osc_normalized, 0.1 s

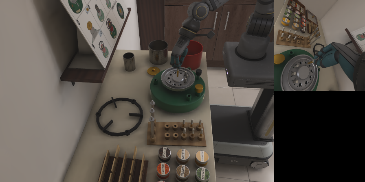R 421 297 198, 1 1 -100, 64 77 2, 0, tips 13 32 104, 21 43 105, 5 45 105. Base. Camera 427 1001 775, 17 -68 -71, -98 -16 -9

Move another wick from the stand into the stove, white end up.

[-0.022, -0.090, -0.044, 0.000, 0.000, 0.000, 1.00, 0.000, 0.000, 0.000, 0.000, 0.000, 0.000, 0.000, 0.000, 0.000, 0.000, 0.000, 0.000]
